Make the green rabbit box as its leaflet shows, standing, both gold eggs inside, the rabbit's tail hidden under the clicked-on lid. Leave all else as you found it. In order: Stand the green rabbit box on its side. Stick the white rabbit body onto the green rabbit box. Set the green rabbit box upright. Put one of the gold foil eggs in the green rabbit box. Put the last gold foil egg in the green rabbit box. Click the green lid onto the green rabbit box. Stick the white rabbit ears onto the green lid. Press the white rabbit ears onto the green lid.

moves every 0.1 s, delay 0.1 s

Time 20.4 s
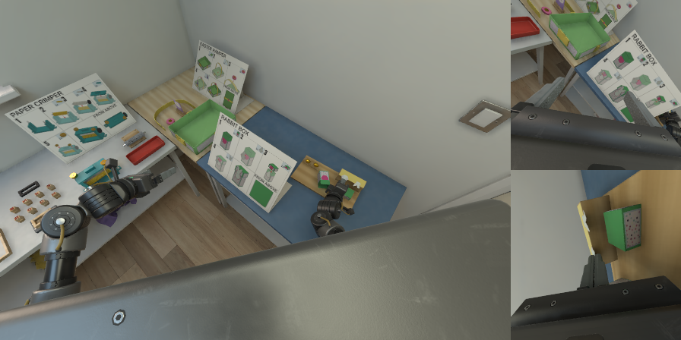C559 R607702358556531577482595475000e581642260 L416652340530556577593465489110e394632228

hold
R499498499
R498494497
R497489495500499500500
R495485495499498501500
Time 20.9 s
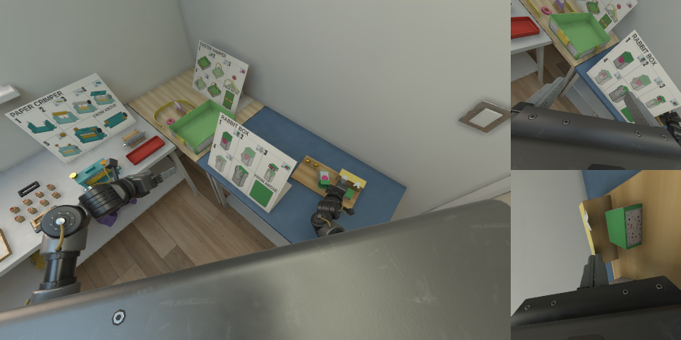C559 R606700357556531577482595475000e582641257 L416652340530556577593465489110e394632228

R490485496497495502500
R484485498494490503500
R478488500491483503500
R473492503490478504500
R469500504491475504500
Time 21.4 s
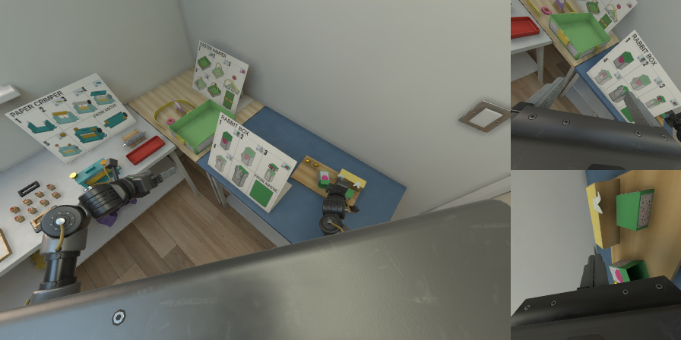C559 R597693357536543583485590460000e597638249 L416652340530556577593465489110e394632228

R469505505493476504500
R475507504495481503500
R484506503497487502500
R491504501499493501500
hold
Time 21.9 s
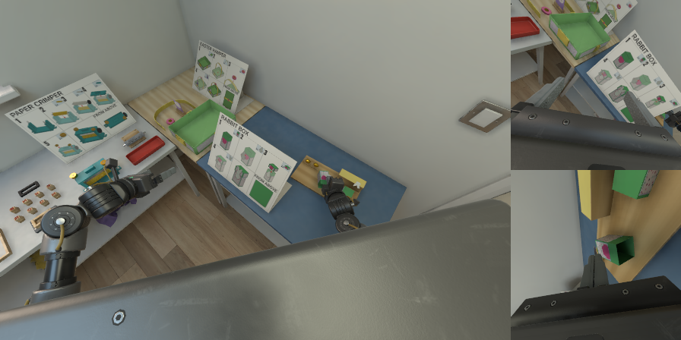C559 R586696358511550586494586450000e607633250 L416652340530556577593465489110e394632228

hold
hold
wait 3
R500503500500499500500
R501506500
R501508499
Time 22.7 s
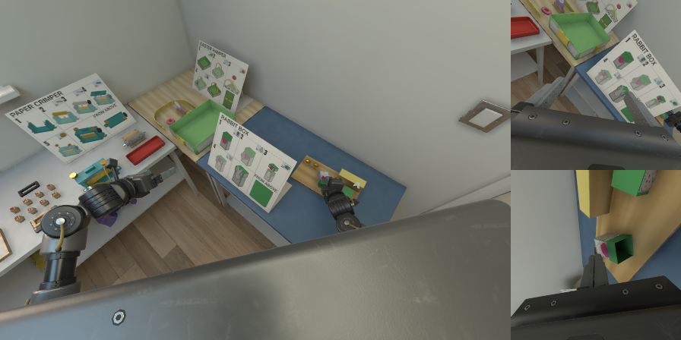C559 R586697358509550586494586450000e607633250 L416652340530556577593465489110e394632228

R500508499499500500500
R500506499496500501500
R500504499492500501500
R500503499489500501500
R500502500489500501500
